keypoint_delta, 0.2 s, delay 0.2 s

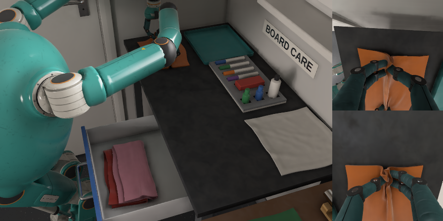R 0 805 1179, -1 100 0, -95 -1 -31, 4, tips 0 -10 143, 12 11 145, -12 11 144. L -59 776 1361, 0 100 -1, 95 1 30, 0, tips 0 7 143, 12 -8 145, -12 -8 145. Base. Camera 1622, -1 68 73, 100 1 0

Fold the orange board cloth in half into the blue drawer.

R500495500496500499504500502t500518491i500486494m500485494 L500496500t500483491i500514494m500512495 B500500500
